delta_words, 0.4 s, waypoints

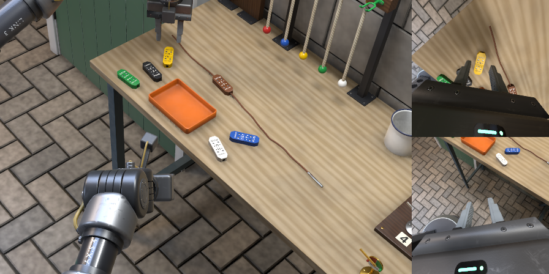R -37 1010 764, 12 76 64, 99 -13 -3, 34. L -20 1098 1318, 0 100 0, 100 0 -6, 42. Camera 1163, 5 75 66, 100 -7 0

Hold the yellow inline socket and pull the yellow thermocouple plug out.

R right 11 down 7 away 31 tipaway 11 cw 9 tipleft 16 L right 1 down 46 away 2 ccw 1
